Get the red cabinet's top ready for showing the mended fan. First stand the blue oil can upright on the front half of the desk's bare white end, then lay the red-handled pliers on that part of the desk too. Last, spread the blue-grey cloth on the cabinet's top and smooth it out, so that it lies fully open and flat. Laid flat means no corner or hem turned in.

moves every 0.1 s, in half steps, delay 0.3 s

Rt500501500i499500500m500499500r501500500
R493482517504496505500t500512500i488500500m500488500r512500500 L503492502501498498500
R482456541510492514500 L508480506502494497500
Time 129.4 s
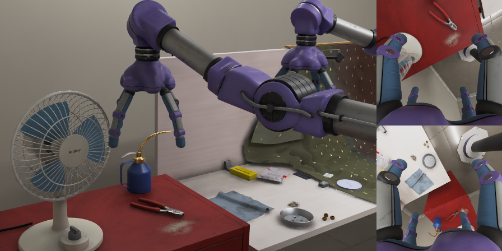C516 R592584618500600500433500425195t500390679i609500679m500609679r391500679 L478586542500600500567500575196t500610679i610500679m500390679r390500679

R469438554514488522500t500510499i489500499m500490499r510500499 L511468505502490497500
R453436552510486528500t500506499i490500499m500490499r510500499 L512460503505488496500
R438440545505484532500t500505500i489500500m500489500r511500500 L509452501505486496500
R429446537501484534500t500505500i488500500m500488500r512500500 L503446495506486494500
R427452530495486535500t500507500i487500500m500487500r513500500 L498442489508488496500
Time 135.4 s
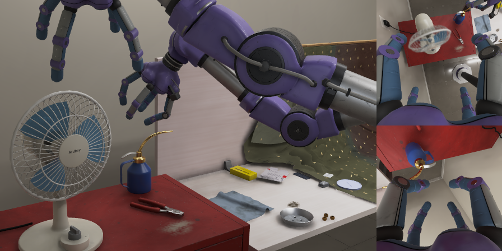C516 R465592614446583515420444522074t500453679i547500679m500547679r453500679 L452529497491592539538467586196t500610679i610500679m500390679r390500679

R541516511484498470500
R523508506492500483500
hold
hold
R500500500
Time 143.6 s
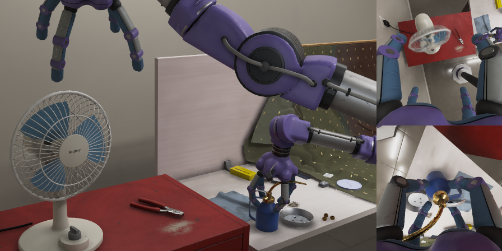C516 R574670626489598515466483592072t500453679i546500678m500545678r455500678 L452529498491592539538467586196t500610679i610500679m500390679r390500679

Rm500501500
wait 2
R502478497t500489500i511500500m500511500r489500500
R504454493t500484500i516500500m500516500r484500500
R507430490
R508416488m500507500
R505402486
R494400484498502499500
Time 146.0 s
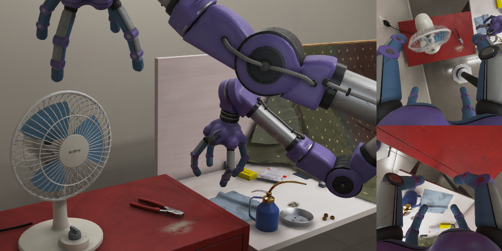C516 R525639610484598512472484595103t500438679i561500679m500561679r438500679 L452529498491592539538467586196t500610679i610500679m500390679r390500679

R403498437493504493500
R404498435494504491500
R407498437494504491500
R417498441493504493500
R426500448493502496500
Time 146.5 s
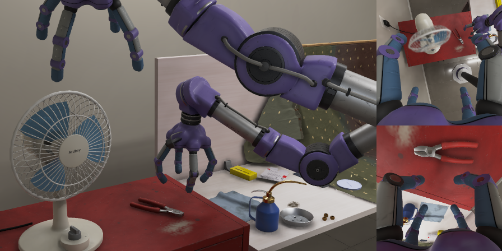C516 R499638595492599506475492596103t500438679i561500679m500561679r438500679 L452529497491592539538467586196t500610679i610500679m500390679r390500679

R442500461495502497500
R455500470497502498500
R472500484498502499500
hold
hold
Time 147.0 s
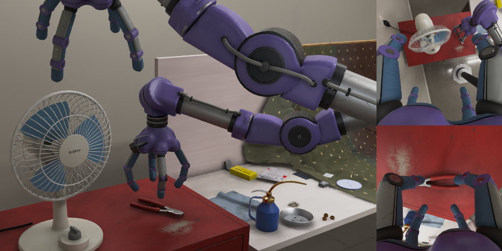C516 R481638582500600501477499597103t500438679i561500679m500561679r438500679 L452529497491592539538467586196t500610679i610500679m500390679r390500679

hold
hold
R497520501500498500500
R494542501500496500500
R493556503
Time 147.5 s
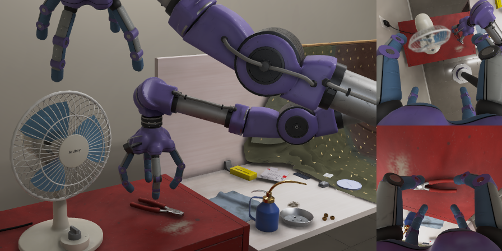C516 R478638581500600500478500598103t500438679i561500679m500561679r438500679 L452529498491592539538467586196t500610679i610500679m500390679r390500679

R496554502499498502500
R499546502
R499536502
R497518501
hold
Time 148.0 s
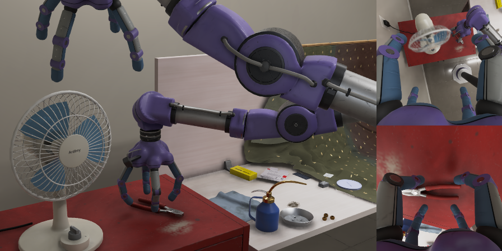C516 R477649581500600500476500597103t500438679i561500679m500561679r438500679 L452529497491592539538467586196t500610679i610500679m500390679r390500679

R500500500
hold
hold
Rt500512500i488500500m500488500r512500500
hold
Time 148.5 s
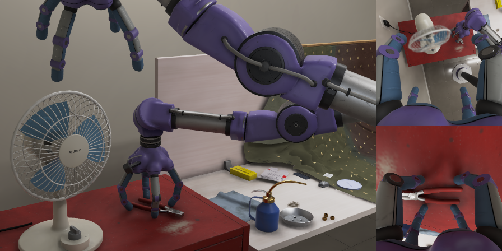C516 R477653581500600500476500597103t500438679i561500679m500561679r438500679 L452529498491592539538467586196t500610679i610500679m500390679r390500679

Rt500512500i488500500m500488500r512500500
Rt500512500i488500500m500502500r512500500
Rt500512500i488500500r512500500
Rt500512500i500500499r500500499
Rt500503500i496500499m500498500r504500499
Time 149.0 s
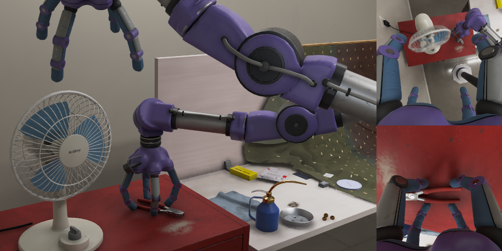C516 R477653581500600500476500597080t500452679i549500679m500551679r451500679 L452529498491592539538467586196t500610679i610500679m500390679r390500679

Rt500503498i491500497m500490498r512499496
Rt500506496i484500495m500482496r520498494
Rt500511495i481501493m500480494r523498492
Rm500483495
Ri483502494
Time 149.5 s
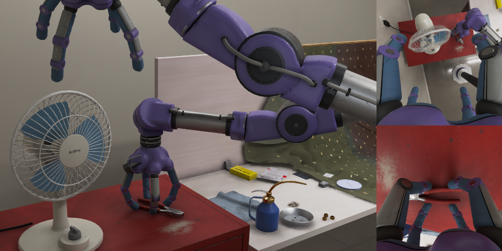C516 R477653581500600500476500597073t500461679i543499679m500553679r453501679 L452529498491592539538467586196t500610679i610500679m500390679r390500679

Rr521497493
Rm501485496
Ri483503494r521496492
R500498500
R500484500
R502466504
R516452516
R534454532m502485496r521495492
R555474554
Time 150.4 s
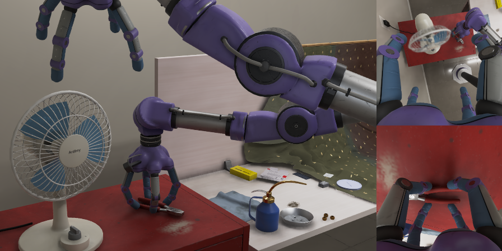C516 R477651581500600500476500597070t500461678i542499678m499550678r455501679 L452529498491592539538467586196t500610679i610500679m500390679r390500679

R571494570501502498500
R580506578
R582506579499502497500
R582506579r521494492
R581508581498502499500
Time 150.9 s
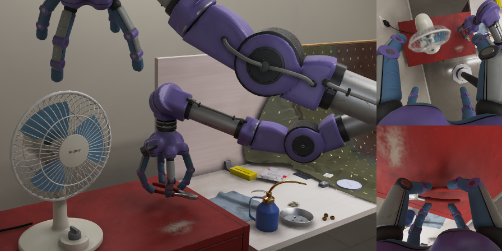C516 R490644593499600501476499597070t500461678i542499678m499550678r454501679 L452529498491591539538467586196t500610679i610500679m500390679r390500679

R581508581
R582508579499504497500m503486496r520493493
R580506578
R580506578
R580506578
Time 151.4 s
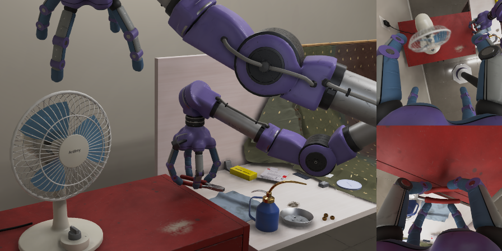C516 R511646614499600500478500597070t500461678i542499678m498550678r454500679 L452529498491591539538467586196t500610679i610500679m500390679r390500679

R580508578500502500500
R580510578
R582514575499502497500
R583518573499504497500
R583522570t499511495m504486496r520492492
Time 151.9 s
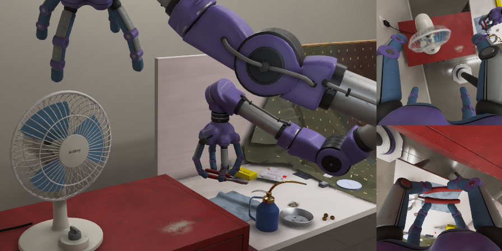C516 R532648634499600500479499598070t500461678i542499678m498550678r454500679 L452529497491591539538467586196t500610679i610500679m500390679r390500679

R584526569
R585530564
R586534563500502500500
R586538558
R586542555500502500500
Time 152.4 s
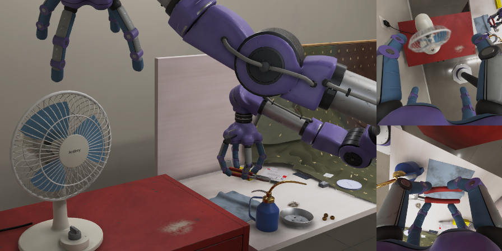C516 R554654652500600500481500598070t500461678i542498678m498550678r454500679 L452529498491591539538467586196t500610679i610500679m500390679r390500679

R585546553
R586548551500502500500
R586550551
R583550549500502500500
R576552544
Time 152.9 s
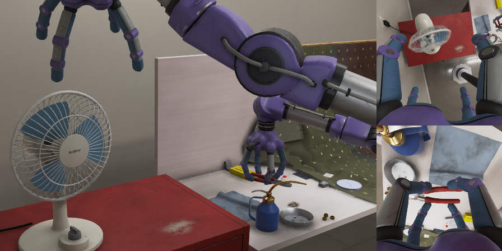C516 R577665667500600500482500598070t500461678i542498678m498550678r454500679 L452529497491591539538467586196t500610679i610500679m500390679r390500679

R560556533
R540558522
R519556511t499511496i484503494m505487497r520492493
R506548502t499511496
R500536500t499511496
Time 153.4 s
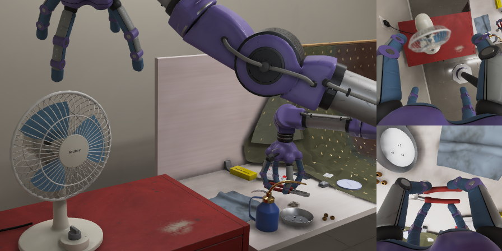C516 R596680678500600500484500599070t500460678i542498678m498550678r454500679 L452529498491591539538467586196t500610679i610500679m500390679r390500679

R500524500t499512495m505487496r520492492
R500510500t499512495
Rt499512495
Rt499511495
Rt499511495
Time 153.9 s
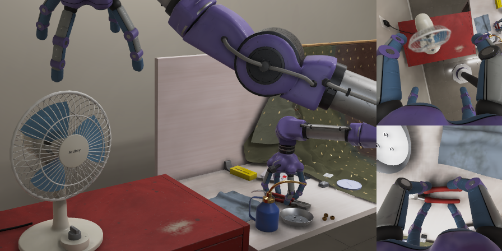C516 R597690679500600500484500599070t500460678i542498678m498550678r454499679 L452529498491592539538467586196t500610679i610500679m500390679r390500679

Rt499511495
R500500500t499506498i492501497m503494498r510496497
Rt500500501i499500500m500500501r500501500
Rt500498500i502500500m500502500r498500500
Rt500496500i504501500m500504500r496500500
Rt500487500i512501500m501511500r491499500
Rt500478500i521502500m502520500r482499499
Rt500483500i517502500m501513500r487500499
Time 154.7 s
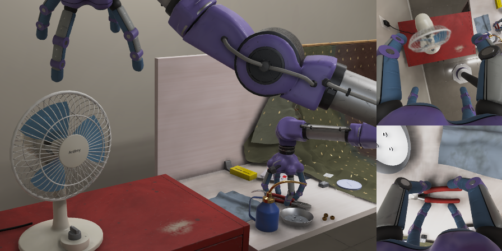C516 R597690679500600500484500599074t500458679i544497679m498552679r452500680 L452529497491592539538467586196t500610679i610500679m500390679r390500679

Ri509501500m501503500
Rm500497500
hold
Rm500498500
hold
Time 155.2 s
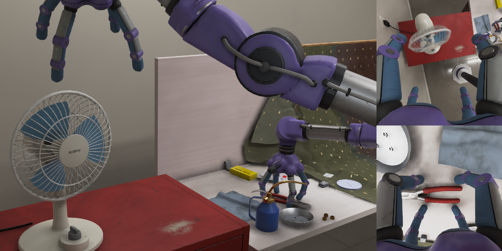C516 R597690679500600500484500599110t500437679i563500679m500567679r436500679 L452529497491592539538467586196t500610679i610500679m500390679r390500679

hold
R500482500
R497460498
R482444495500494500500
R462442489500486500500
R433456481500476500500
R411474474500470500500
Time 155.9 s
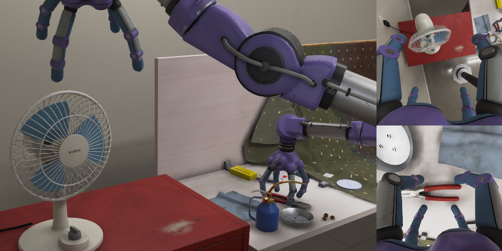C516 R597686679500600500484500599108t500437679i563500679m500564679r436500679 L452529498491592539538467586196t500610679i610500679m500390679r390500679

R399484471498466499500
R399486471500464500500
R399486471500464500500
R404486471501468498500
R416486475503472499500
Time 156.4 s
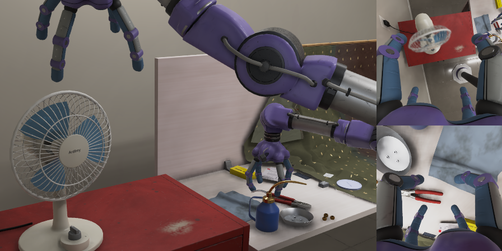C516 R579676674500600500463500593108t500437679i563500679m500564679r436500679 L452529498491592539538467586196t500610679i610500679m500390679r390500679

R430490479502476501500
R448492484502480501500
R462494489500486500500
R480498494
hold
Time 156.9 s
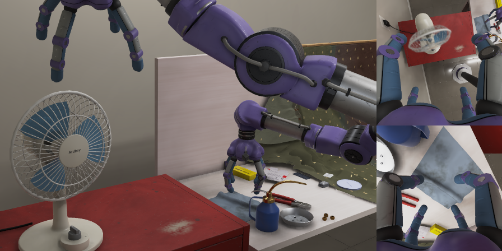C516 R556673667500600500438500579108t500437679i563500679m500564679r436500679 L452529497491592539538467586196t500610679i610500679m500390679r390500679

hold
hold
hold
R502520501t500488500i512500500m500512500r488500500
R502540501t500479500i522500500m500521500r479500500
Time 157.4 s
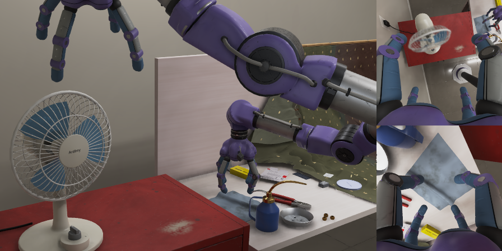C516 R551672665500600500433500574108t500437679i563500679m500564679r436500679 L452529498491592539538467586196t500610679i610500679m500390679r390500679

R501558498
R500562500
R500558500
R500546500
R500532500
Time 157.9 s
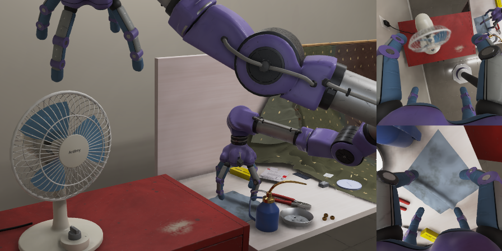C516 R551679666500600500433501575144t500418679i581500679m500582679r419500679 L452529497491592539538467586196t500610679i610500679m500390679r390500679

R498522499
R498512499
hold
Rm501500500
hold
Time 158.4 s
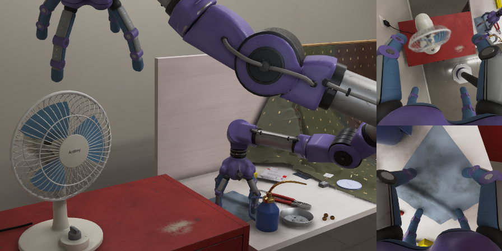C516 R551690666500600500433501575149t500416679i585500679m500585679r415500679 L452529498491592539538467586196t500610679i610500679m500390679r390500679

hold
Rt500512500i488500500m500488500r513500500
hold
Ri488500500m500488500r513500500
Rt500504500i488500500m500488500r512500500
Rt500503500i488500500m500488500r512500500
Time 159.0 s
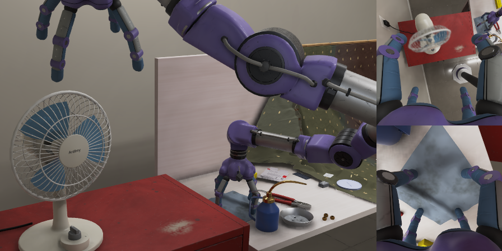C516 R551690665500600500433500575137t500423679i580500679m500579679r421500679 L452529497491591539538467586196t500610679i610500679m500390679r390500679

Rt500506500i488500500m500488500r512500500
Rt500511500i488500500m500488500r512500500
Rt500512500i488500500m500488500r512500500
Rt500512500i488500500m500488500r512500500
Rt500512500i488500500m500488500r511500500
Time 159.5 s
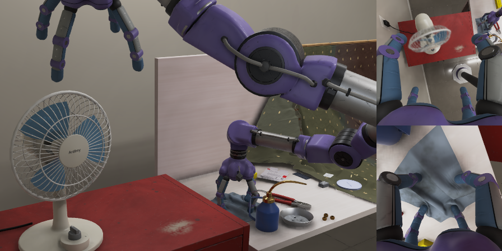C516 R551690665500600500433500575110t500432679i562500679m500562679r438500679 L452529497491591539538467586196t500610679i610500679m500390679r390500679

Rt500512500i488500500m500488500r511500500
Rt500512500i488500500m500488500r511500500
Rt500512500i488500500m500488500r511500500
Rt500512500i488500500m500488500r511500500
Rt500512500i488500500m500488500r511500500
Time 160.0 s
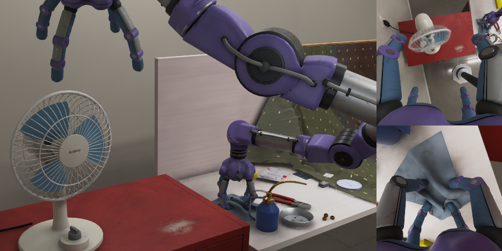C516 R551690665500600500433500575072t500452679i544500679m500544679r456500679 L452529497491591539538467586196t500610679i610500679m500390679r390500679

Rt500512500i488500500m500488500r512500500
Rt500512500i488500500m500487500r512500500
Rt500512500i487500500m500487500r512500500
Rt500511500i494500500m500494500r511500500
Rt500506500i494500500m500494500r506500500
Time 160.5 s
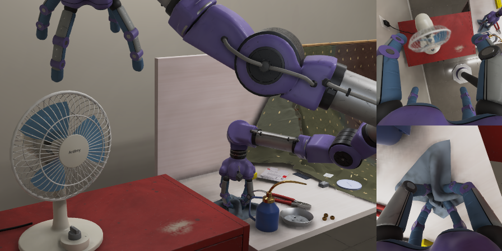C516 R551690665500600500433500575035t500472679i526500679m500526679r472500679 L452529497491591539538467586196t500610679i610500679m500390679r390500679

Rt500503499i495500498m500494498r504500498
Rt500508495i485500493m500485493r512500493
Rt500514492i479500488m500479488r519500489
hold
Ri481501489m501480488r519501489
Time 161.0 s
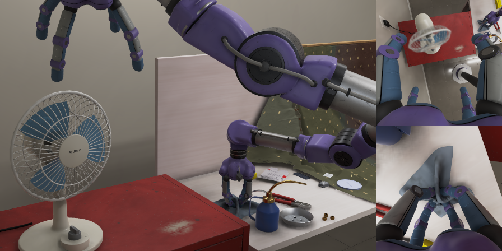C516 R551690666500600500433500575013t500483679i516499679m500516679r483500679 L452529497491591539538467586196t500610679i610500679m500390679r390500679

Rr518501489
Rt500511494i482501490m500481489r517501490
Rm500482489
Ri483501490m500482490r516501491
R502498501t500510494m500483490
R502484501i484501491r515501492
R500466500t500510495m500484491
R500444500i485501492
R498430499t500509495r514501492
R497418498500500500500i486501492m500485491
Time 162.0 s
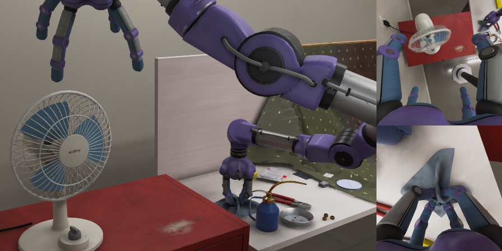C516 R551688666500600500433500575010t500485678i514499678m500514679r485499678 L452529498491592539538467586196t500610679i610500679m500390679r390500679

R491414492501500503500t500508495i487501493m500486492r512500493
R481414478501500506500t500507496i488501494m500487493r511500494
R471416464503502507500m500488493
R457422449502502511500
R448428438503502514500
